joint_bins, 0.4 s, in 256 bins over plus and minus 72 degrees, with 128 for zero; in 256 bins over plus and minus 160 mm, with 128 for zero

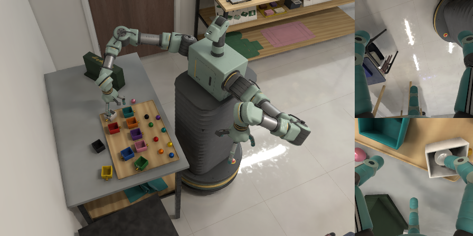R joints 105 42 -123 88 -104 91 -141, 513 -317 54, -12 -8 -99, 90 -43 -8, 106, tips 0 -61 147, 53 31 147, -53 30 147. L joints 147 79 -109 117 -134 161 -119, 300 428 309, 0 0 -100, 0 -100 0, 142, tips 0 82 147, 71 -41 147, -71 -41 147. Torso joints 286. Base. Camera 974 855 1467, -39 -48 -79, -78 62 1

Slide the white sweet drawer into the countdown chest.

128 125 131 121 130 129 131 191 128 128 128 128 128 128 128 128 128 128 128 128 128 128 128 128 255 128 128 128 128 128 128 128 128 128 128 128 128 128
